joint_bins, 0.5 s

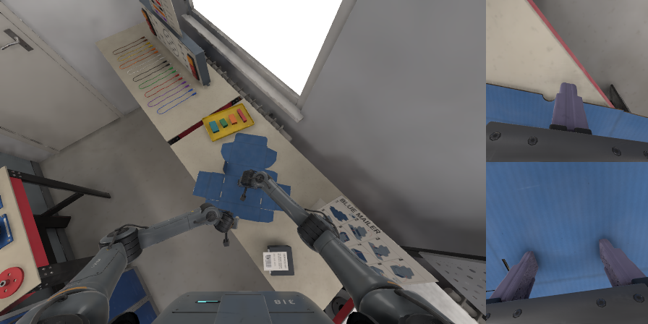R joints 23 2 -49 52 -31 -59 84, 437 -31 16, 8 -1 -100, 15 99 0, 86. L joints 20 27 -78 91 -46 -54 110, 233 63 36, 1 -8 -100, 18 98 -8, 0. Torso joints 709. Base. Head 0 69. Camera 217 0 967, 36 0 -93, 0 -100 0

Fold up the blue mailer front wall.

129 126 127 123 130 131 126 234 130 114 124 103 133 123 122 0 128 128 128 128 128 128
